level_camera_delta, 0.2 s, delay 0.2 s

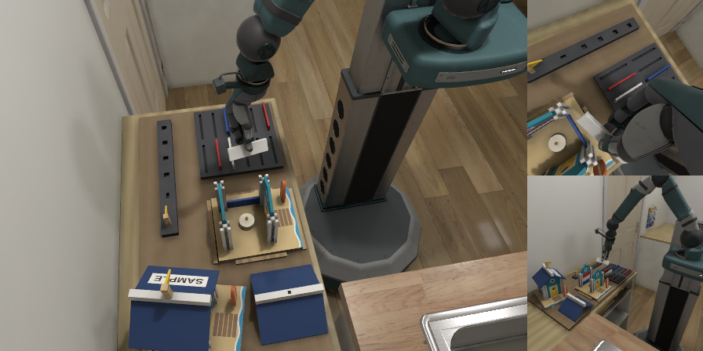R -32 677 532, 18 80 -57, -44 59 68, 3, tips 15 37 124, 21 56 125, 4 55 126. Base. Camera 1741, 0 83 56, 100 -1 0

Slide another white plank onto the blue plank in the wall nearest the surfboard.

R487523474501530489497t500504499i500498499m500498499 B500500500
